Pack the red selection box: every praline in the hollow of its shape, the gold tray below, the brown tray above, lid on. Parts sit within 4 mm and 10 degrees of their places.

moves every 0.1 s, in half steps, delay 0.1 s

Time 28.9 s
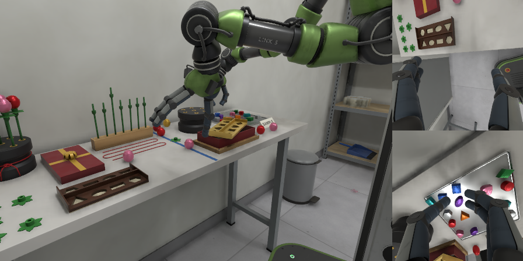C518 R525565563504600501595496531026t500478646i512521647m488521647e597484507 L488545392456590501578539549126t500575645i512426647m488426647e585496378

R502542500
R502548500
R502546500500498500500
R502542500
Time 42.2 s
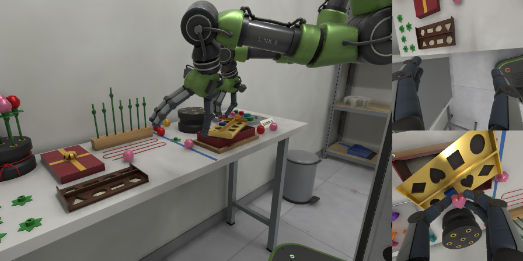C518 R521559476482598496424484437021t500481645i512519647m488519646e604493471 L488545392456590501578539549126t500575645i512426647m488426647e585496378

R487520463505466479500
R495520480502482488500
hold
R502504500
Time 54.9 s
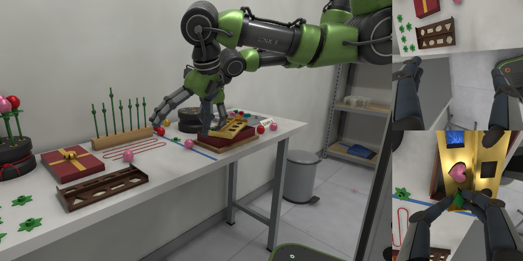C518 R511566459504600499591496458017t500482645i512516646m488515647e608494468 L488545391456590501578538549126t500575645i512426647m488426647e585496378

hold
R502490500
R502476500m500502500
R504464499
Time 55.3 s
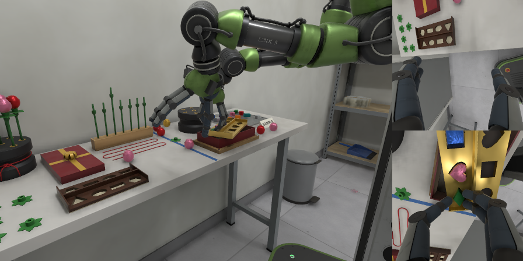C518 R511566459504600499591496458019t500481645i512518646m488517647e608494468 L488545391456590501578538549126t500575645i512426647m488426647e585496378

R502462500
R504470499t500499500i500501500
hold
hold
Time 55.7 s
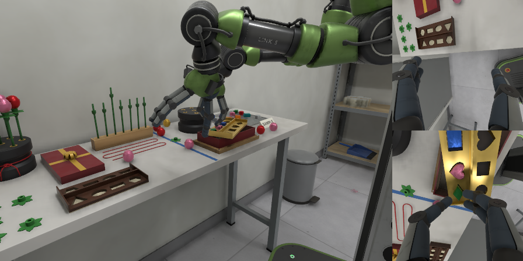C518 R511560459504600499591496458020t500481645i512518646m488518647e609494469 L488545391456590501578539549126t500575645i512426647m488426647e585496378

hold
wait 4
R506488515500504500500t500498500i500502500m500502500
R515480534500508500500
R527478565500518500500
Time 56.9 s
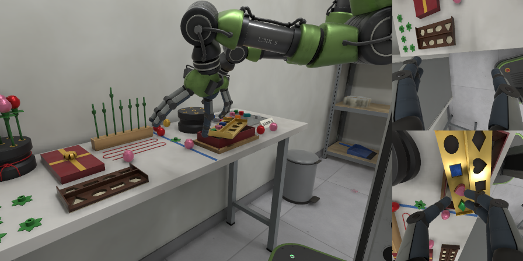C518 R517556473504600498584496446025t500479645i512520646m488520647e616496471 L488545391456590501578538549126t500575645i512426647m488426647e585496378

R554500630502538500500
R554500628502536500500
R552500630502536500500
R552498630502536500500
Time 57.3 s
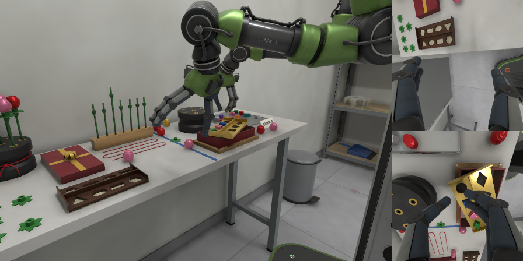C518 R526556495503600497570496428025t500479645i512520646m488520647e623496473 L488545392456590501578539549126t500575645i512426647m488426647e585496378

R552498630502538500500
R552498628502538500500
R554500628502538500500
R552500630502536500500
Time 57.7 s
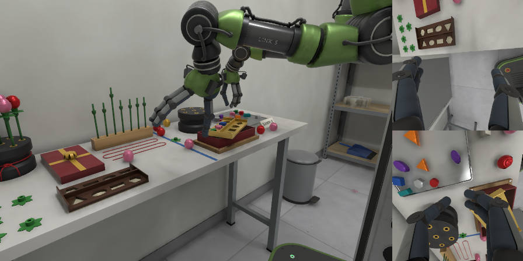C518 R535556517502600497552496415025t500479645i512520646m488520647e625496474 L488545392456590501578539549126t500575645i512426647m488426647e585496378

R552498630502536500500
R552498630502536500500
R552498628502536500500
R552500628500538500500
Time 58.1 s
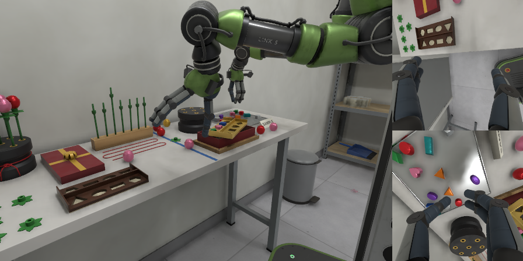C518 R545556540501600496532496405025t500479645i512520646m488520647e622496477 L488545392456590501578539549126t500575645i512426647m488426647e585496378

R552504626500536500500
R549518616500534500500
R543536603502530500500
R533558576502522498500
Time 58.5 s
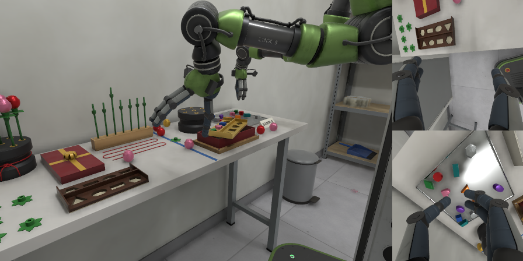C518 R554557561500600495511495401025t500479645i512520646m488520647e616495485 L488545392456590501578539549126t500575645i512426647m488426647e585496378

R523572551502514500500
R514568526502508500500
R507552509
R502528502
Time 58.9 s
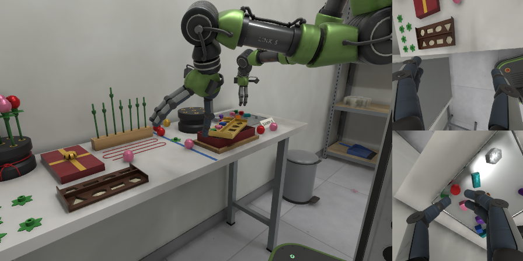C518 R558569572500600495500495400025t500479645i512520646m488520647e613493492 L488545392456590501578539549126t500575645i512426647m488426647e585496378

hold
R500502498
hold
hold
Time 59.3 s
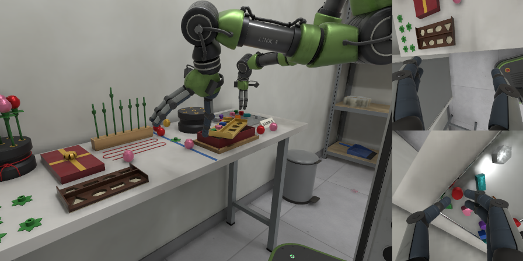C518 R558572573500600496500496400025t500479645i512520646m488520647e612493493 L488545392456590501578539549126t500575645i512426647m488426647e585496378

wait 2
R502510500
R502520500
R500528500
R500526500
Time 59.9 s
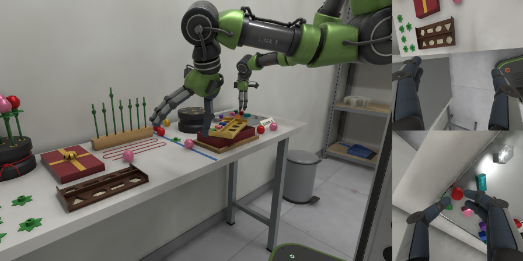C518 R558574573500600496500496400025t500479645i512520646m488520647e611492494 L488545392456590501578539549126t500575645i512426647m488426647e585496378

R500522500
R502516500500500500500
R502510500
hold
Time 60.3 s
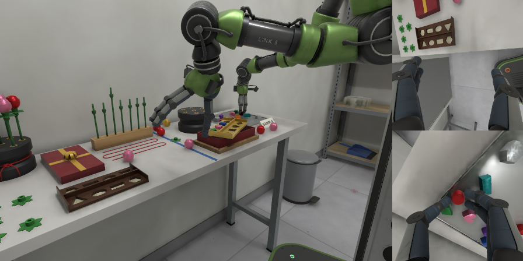C518 R558578573500600496500496400025t500479645i512520646m488520647e610492495 L488545392456590501578539549126t500575645i512426647m488426647e585496378

hold
hold
Rt500503500i500496500m500495500
Rt500504500i500495500m500494500
Rt500504500
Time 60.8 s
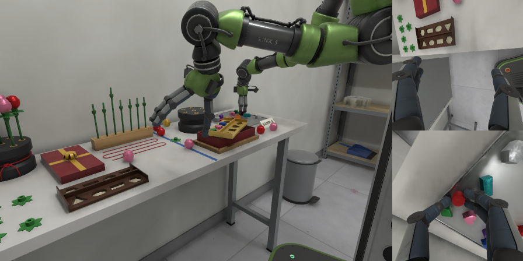C518 R558579573500600496500496400022t500480645i512519647m488519647e610492495 L488545392455590501578539549126t500575645i512426647m488426647e585496378

Rt500501500i500499500m500498499
Rt500504499i500498499m500497499
Rt500505498i500497498m500496498
R500496500t500506498i500495498m500495498
R500482500
R500464498i500496499
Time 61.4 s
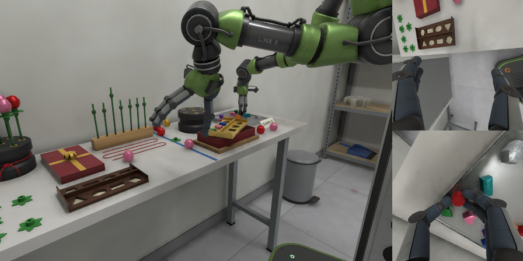C518 R558579573500600496500496400019t500481645i512517646m488517647e610492495 L488545392456590501578539549126t500575645i512426647m488426647e585496378

R501438496
R501418492
R495396478500498500500
R488392457500496500500
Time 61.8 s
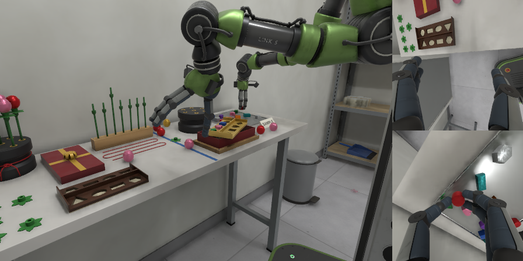C518 R558570573500600496500496400018t500481645i512517646m488516647e612493493 L488545392455590501578539549126t500575645i512426647m488426647e585496378

R476406427500494500500
R466434398498490500500
R459464379498490498500
R458484371498488500500
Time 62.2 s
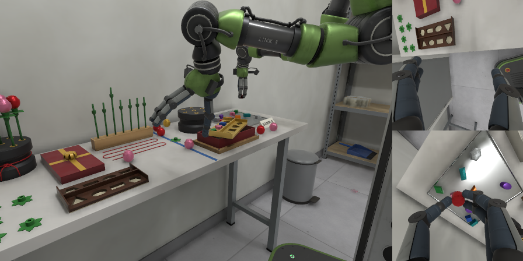C518 R553553560500600497504497400018t500481645i512517646m488516647e617495483 L488545392455590501578539549126t500575645i512426647m488426647e585496378

R457496369500488500500
R457500367500488500500
R457500367500488500500
R455500369498488500500
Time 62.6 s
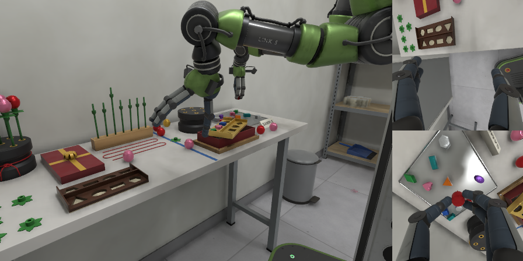C518 R546552540501600497510497401018t500481645i512517646m488516647e621496478 L488545392456590501578539549126t500575645i512426647m488426647e585496378

R457500369498488500500
R455500369498490500500
R457500369498490500500
R458502373498490500500
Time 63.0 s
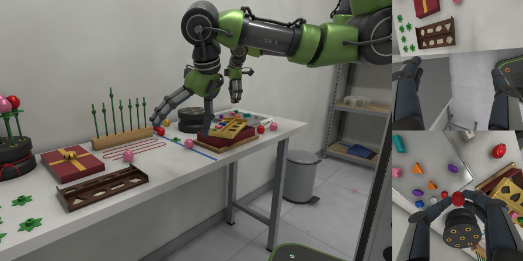C518 R538552517501600497517497401018t500481645i512517646m488516647e623496475 L488545392456590501578539549126t500575645i512426647m488426647e585496378

R461506382498488500500
R465512396498490500500
R475518423
R485520450498496500500
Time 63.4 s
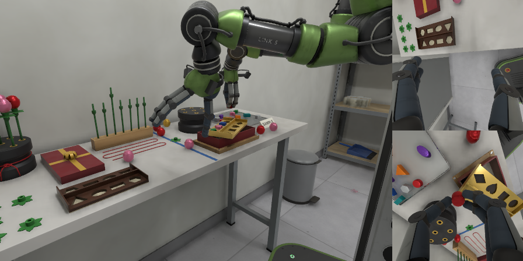C518 R531553497502600497523497403018t500481645i512517646m488516647e620496473 L488545392456590501578539549126t500575645i512426647m488426647e585496378

R495516477
hold
hold
hold
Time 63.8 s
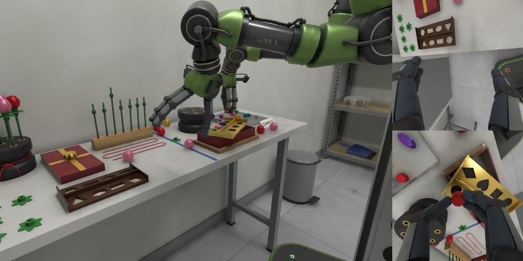C518 R528556490502600497525496403018t500481645i512517646m488516647e618496473 L488545391456590501578539549126t500575645i512426647m488426647e585496378

hold
R502500500 L502494500
Re500486500 L502484500e500486500
Re498472500 L502472500e500474500
Re496460501 L502464500e500462500
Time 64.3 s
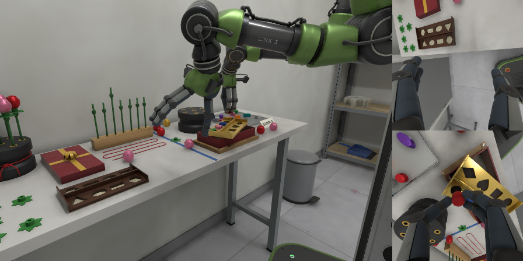C518 R528557490502600496525496403018t500481645i512517646m488516647e618496473 L488544391456590501578538549126t500575645i512426647m488426647e585495378

Re496456501 L502460500e500458500
Re494456501 L502458500e500456500
R502500500500500502500e494458501 L502460500e500458500
R502498500e496464501 L502464500e500464500
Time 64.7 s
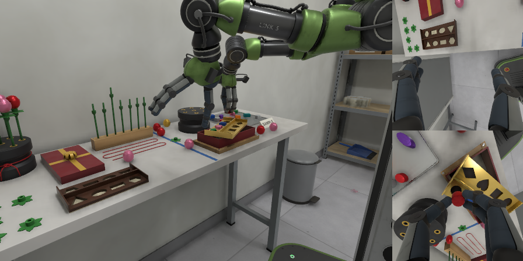C518 R528557490502600496525496403018t500481645i512517646m488516647e617489473 L488537391455590501578539549126t500575645i512426647m488426647e585488378

Re496474501 L502474500e500474500
L502484500
hold
hold
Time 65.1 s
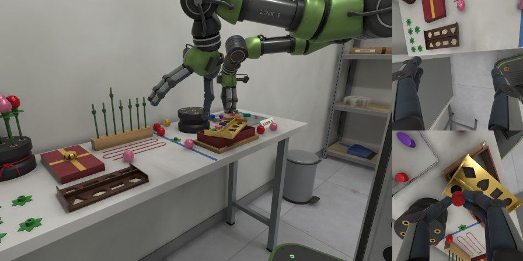C518 R528557490501600496525496403018t500481645i512517646m488516647e617483473 L488532391456590501578539549126t500575645i512426647m488426647e585483378

hold
R502496500500510500500
R502494500500524500500
R502496500502542500500
R502500500502558500500
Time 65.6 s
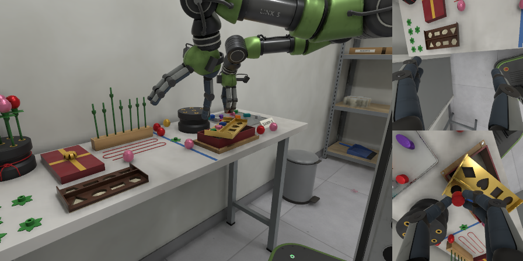C518 R528556490501600496520496402018t500481645i512517646m488516647e616483473 L488532391456590501578539549126t500575645i512426647m488426647e585483378

R500502500502570500500
R500504500502576500500
R500504502500578500500
R502506502500578500500
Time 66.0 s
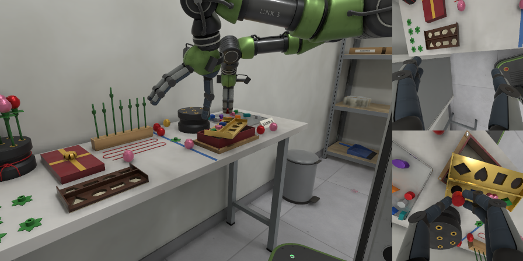C518 R528557490499600497482497402018t500481645i512517646m488516647e610482473 L488532391456590501578539549126t500575645i512426647m488426647e585483378

R504506501500578500500
R502506500500578500500
R504506499500580500500
R502504500498578500500
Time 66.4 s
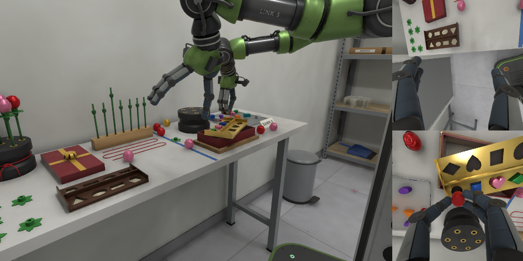C518 R528558490498600498440497420018t500481645i512517646m488516647e603480474 L488532391456590501578539549126t500575645i512426647m488426647e585483378

R502508502498574500500
R502512502498564500500
R502516502500548500500
R504518499500532500500
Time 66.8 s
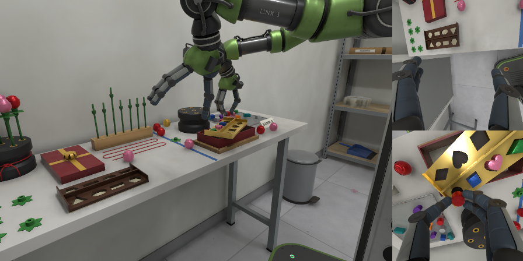C518 R528560490497600498411496454018t500481645i512517646m488516647e597478476 L488532391456590501578539549126t500575645i512426647m488426647e585483378

R502514500t500506498m500496499
hold
hold
hold
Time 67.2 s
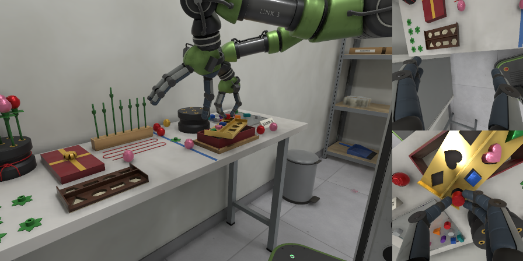C518 R528562490497600499406497467018t500481645i512517646m488517647e595478476 L488532391456590501578539549126t500575645i512426647m488426647e585483378

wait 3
R502506502498502500500
R502514502
R503518504498502498500
R502518502
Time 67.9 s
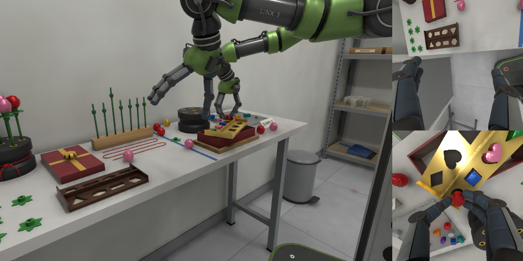C518 R528564491497600498405496468018t500482645i512517646m488517647e594477477 L488532391456590501578539549126t500575645i512426647m488426647e585483378

R502512502
R502508500
hold
R502502500
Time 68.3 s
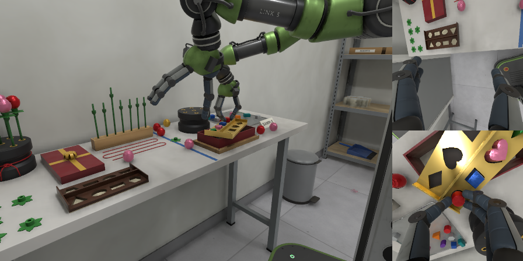C518 R528566491498600498405497468018t500482645i512517646m488517647e592477477 L488532391456590501578539549126t500575645i512426647m488426647e585483378

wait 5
Rt500503499i500498499m500498499
Rt500501500i500499500m500499500
Rt500498500i500502500m500502500
Rt500497500i500502500m500502500
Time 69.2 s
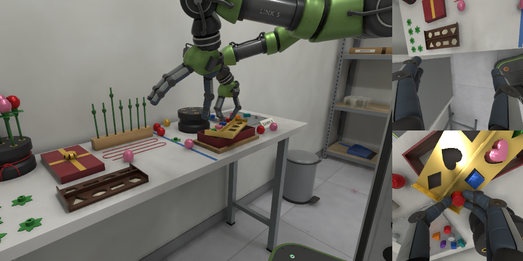C518 R528566491497600498405497468019t500481645i512518646m488517647e592476477 L488532391456590501578539549126t500575645i512426647m488426647e585483378

Rt500498500
hold
R502490500
R502476500
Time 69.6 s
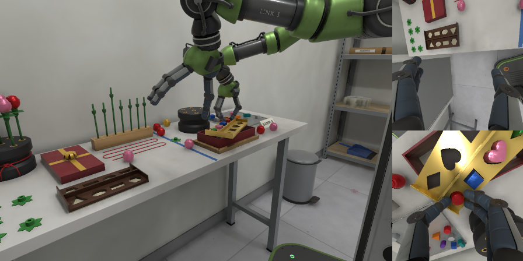C518 R528566491497600498405497468023t500479645i512519646m488519647e592476477 L488532391456590501578539549126t500575645i512426647m488426647e585483378

R502464502499506504500m500502500
R505460507500516512500i500501500
R506466513499532518500
R505476522499552520500
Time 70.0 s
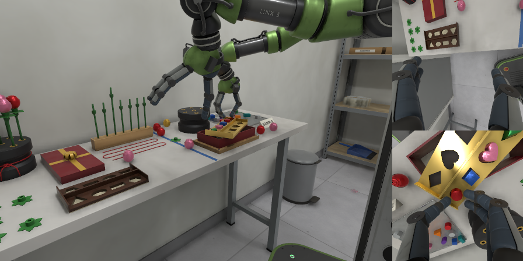C518 R528562491495600497404494471024t500479645i512520646m488520647e596478477 L488532391456590501578538549126t500575645i512426647m488426647e585483378

R504488526496566517500
R502494528495574511500
R502498526493578505500t500499500
R500498526492580501500
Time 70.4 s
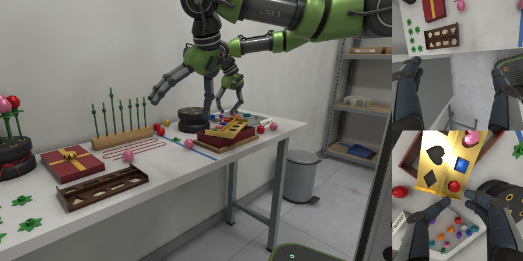C518 R528559495484599500401484506025t500479645i512520646m488521647e602480478 L488532391456590501578539549126t500575645i512426647m488426647e585483378

R500500526491578495500
R500498528490578489500
R500498528488576484500 L504498499
R500498528487574478500
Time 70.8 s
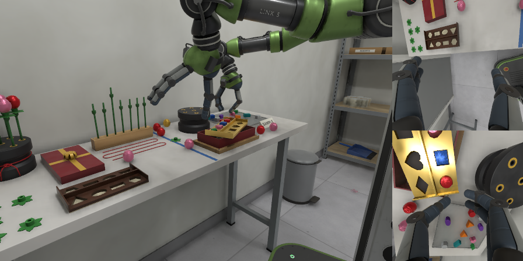C518 R528559500487599503415487551025t500478645i512520646m488521647e600479482 L488532392456590501578539549126t500575645i512426647m488426647e585483378

R500498530487574480500
R500498530492576485500
R502500530495578491500
R502498528499578496500
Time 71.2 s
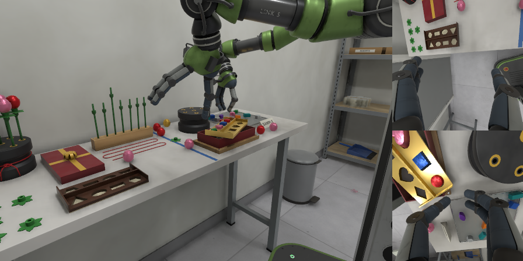C518 R528559505499600499445500584025t500478645i512520646m488521647e595476487 L488532392456590501578538549126t500575645i512426647m488426647e585483378

R502498528500578498500
R502498528500580498500
R500498528500580498500
R502500528502580498500
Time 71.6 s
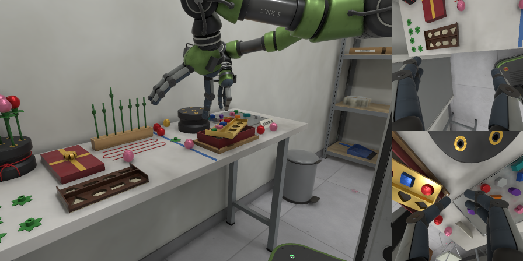C518 R528559511501600498495502600025t500478645i512520646m488521647e600478489 L488532391455590501578539549126t500575645i512426647m488426647e585483378

R500500530502578498500
R502500530502578498500
R502498530502580498500
R502498528502580498500
